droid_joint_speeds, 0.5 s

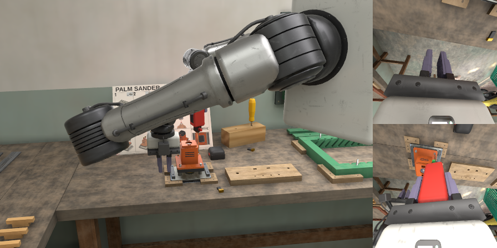R joints 88 21 -100 88 88 -79 86, 552 -59 238, 0 -1 -100, -31 -95 1, 42. L joints 59 39 -83 104 64 -84 29, 468 162 119, 0 0 -100, -60 -80 0, 15. Torso joints 489. Base. Camera -254 717 564, 70 -63 -32, -67 -74 -2

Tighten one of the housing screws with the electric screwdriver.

[-0.01, 0.00, 0.00, 0.00, -0.01, 0.01, 0.00, 0.66, 0.00, 0.00, 0.00, 0.00, 0.00, 0.00, 0.00, 0.84, 0.000, 0.000, 0.000, 0.000]
